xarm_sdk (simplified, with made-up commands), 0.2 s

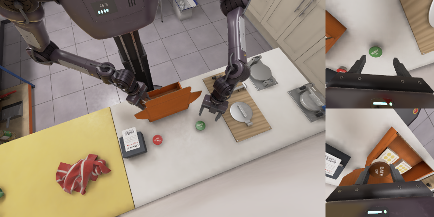R 260 -26 130, 23 21 -95, -69 72 0, 54. L 438 265 105, 26 -21 -94, 68 73 2, 76. Base. Camera 588 -7 847, -35 8 -93, 34 94 -5
right.set_servo_cartesian([259.7, -25.6, 130.1, -179.8, 18.0, -136.4])
right.set_gripper_position(418)
left.set_servo_cartesian([438.0, 265.2, 104.6, 178.6, 19.4, 136.6])
left.set_gripper_position(586)
base.move(0.0, 0.0, 0.0)

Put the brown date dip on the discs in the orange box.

right.set_servo_cartesian([266.2, 16.2, 104.7, -179.9, 18.0, -135.3])
right.set_gripper_position(375)
left.set_servo_cartesian([452.9, 236.5, 87.4, 179.9, 18.2, 135.5])
base.move(0.1, 0.0, 0.0)
